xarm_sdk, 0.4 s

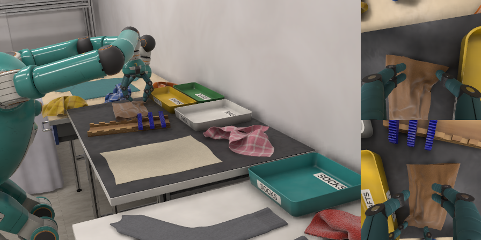R 539 -84 74, 1 0 -100, -100 3 -1, 43, tips 0 -31 145, 12 30 147, -12 30 147. L 574 78 29, -30 4 -95, 95 -12 -30, 60, tips 0 39 145, 12 -38 146, -12 -38 146. Base. Camera 115 -1749 498, 32 90 -30, 93 -36 -8
right.set_servo_cartesian([538.8, -84.4, 74.2, -179.4, 0.1, -91.6])
right.set_gripper_position(291)
right.move_thumb(0.0, -30.6, 145.1)
right.move_index(11.5, 29.7, 146.7)
right.move_middle(-11.5, 29.6, 146.5)
left.set_servo_cartesian([573.9, 77.6, 29.0, -162.5, -0.3, 82.9])
left.set_gripper_position(405)
left.move_thumb(0.0, 39.4, 145.4)
left.move_index(11.5, -37.7, 146.5)
left.move_middle(-11.5, -37.9, 146.4)
base.move(0.0, 0.0, 0.0)

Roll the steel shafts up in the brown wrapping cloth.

right.set_servo_cartesian([540.6, -86.2, 71.7, -179.8, 0.0, -91.9])
right.set_gripper_position(228)
right.move_thumb(0.0, -26.6, 145.1)
right.move_index(11.5, 24.7, 146.7)
right.move_middle(-11.5, 24.6, 146.5)
left.set_servo_cartesian([574.3, 77.7, 31.5, -162.9, -0.1, 82.9])
left.set_gripper_position(255)
left.move_thumb(0.0, 28.2, 145.3)
left.move_index(11.5, -25.2, 146.5)
left.move_middle(-11.5, -25.3, 146.4)
